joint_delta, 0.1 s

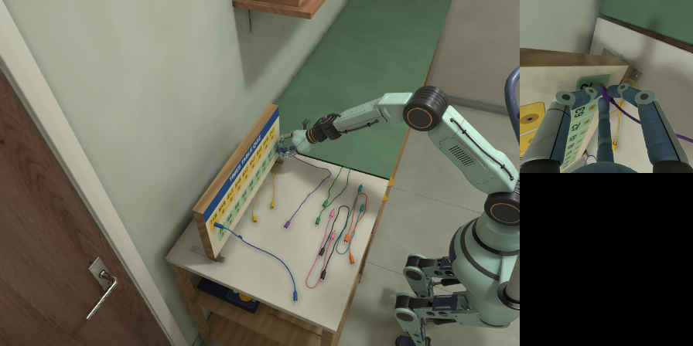R joints 9 38 83 -94 -14 -80, 732 -71 92, 75 10 -66, -66 19 -72, 10, tips 0 -15 147, 12 3 144, -11 2 145. Torso joints 193. Base. Camera 259 963 1198, 33 -59 -73, -90 -43 -6

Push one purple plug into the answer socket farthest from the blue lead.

R500501498500500501510t500496499i507504499m493504499 B500500500
